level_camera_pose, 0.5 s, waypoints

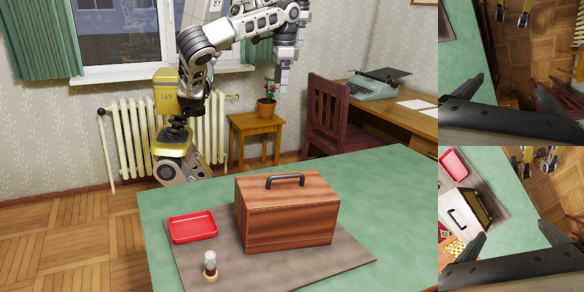R 192 261 952, 0 100 0, 3 0 100, 110. L 322 186 1331, 0 100 0, 3 0 100, 110. Base. Camera 641, 0 45 89, 100 0 0
R548565488500600500503500600110 L581547583500600500503500600110 B500500500

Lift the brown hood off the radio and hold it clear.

L581546582 B501500358
